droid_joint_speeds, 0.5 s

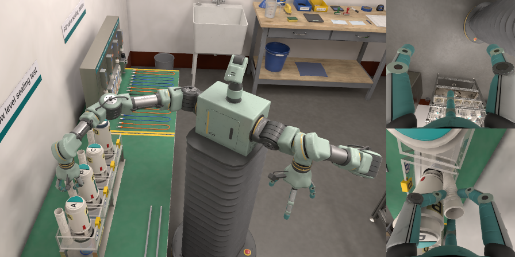R joints 98 38 -111 53 129 -102 116, 615 -418 303, -3 -14 -99, 35 -93 12, 25, tips 0 -17 144, 19 12 145, -18 13 144. L joints 153 75 -116 118 -119 148 -119, 304 401 526, 0 0 -100, -26 -97 0, 142, tips 0 82 147, 71 -41 147, -71 -41 147. Torso joints 493. Base. Camera 1158 539 1447, -65 -42 -63, -57 82 5

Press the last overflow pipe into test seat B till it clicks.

[0.07, 0.05, -0.01, 0.13, -0.01, -0.02, 0.08, 0.72, 0.000, 0.000, 0.000, 0.000, 0.000, 0.000, 0.000, 0.000, 0.000, 0.02, 0.02, -0.01, 0.01, -0.01, 0.02, -0.02, 0.00, 0.000, 0.000, 0.000, 0.000, 0.000, 0.000, 0.000, 0.000, 0.000, 0.001, 0.000, 0.000, 0.000]
